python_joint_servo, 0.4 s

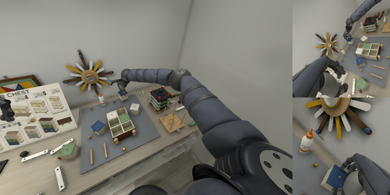R joints 91 20 -106 57 76 -44 38, 750 -127 104, 3 0 -100, 98 17 3, 35, tips 15 11 124, 15 79 125, 6 44 65, -10 41 57, -21 39 52. L joints 148 72 -116 121 111 -71 14, 421 249 365, 0 0 -100, -82 58 0, 23, tips 15 -27 124, 24 -66 126, 7 -66 125, -10 -40 66, -21 -40 59. Torso joints 701. Base. Head -26 42. Camera 126 -36 580, 67 -32 -66, -43 -90 0
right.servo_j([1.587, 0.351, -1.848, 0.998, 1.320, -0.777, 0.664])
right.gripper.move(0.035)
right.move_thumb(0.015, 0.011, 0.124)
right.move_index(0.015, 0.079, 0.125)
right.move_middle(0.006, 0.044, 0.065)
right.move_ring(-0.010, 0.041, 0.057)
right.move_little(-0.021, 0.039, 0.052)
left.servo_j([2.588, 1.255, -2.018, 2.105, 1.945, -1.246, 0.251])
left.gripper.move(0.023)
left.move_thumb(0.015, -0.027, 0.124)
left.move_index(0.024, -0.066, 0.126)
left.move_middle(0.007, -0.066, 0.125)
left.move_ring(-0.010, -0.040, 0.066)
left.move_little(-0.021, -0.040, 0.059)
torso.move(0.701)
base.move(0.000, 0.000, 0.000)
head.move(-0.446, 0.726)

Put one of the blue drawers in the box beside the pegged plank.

right.servo_j([1.700, 0.398, -1.882, 1.322, 1.121, -0.921, 1.011])
right.gripper.move(0.021)
right.move_thumb(0.016, 0.026, 0.123)
right.move_index(0.016, 0.065, 0.123)
right.move_middle(0.006, 0.045, 0.063)
right.move_ring(-0.011, 0.042, 0.056)
right.move_little(-0.021, 0.041, 0.051)
